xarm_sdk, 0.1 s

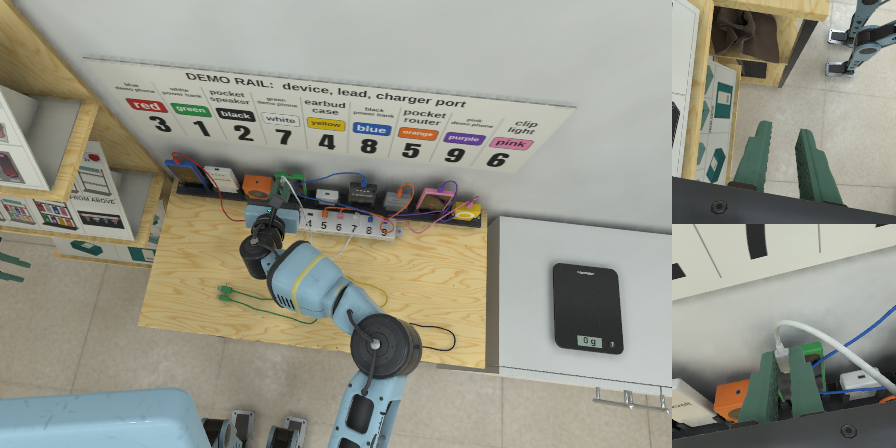R 705 -79 205, 90 -1 -43, 0 -100 0, 11. L 443 480 168, -6 -41 -91, -99 12 1, 22. Base. Camera 343 -249 1123, 30 4 -95, 12 -99 0
right.set_servo_cartesian([704.8, -78.8, 204.5, 179.4, -64.4, 0.3])
right.set_gripper_position(87)
left.set_servo_cartesian([443.4, 479.5, 168.2, 179.2, -24.6, -96.3])
left.set_gripper_position(173)
base.move(0.0, 0.0, 0.0)

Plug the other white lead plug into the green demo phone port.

right.set_servo_cartesian([727.3, -81.0, 201.6, 179.5, -64.2, 0.3])
right.set_gripper_position(1)
left.set_servo_cartesian([443.5, 479.6, 168.1, 179.2, -24.6, -96.3])
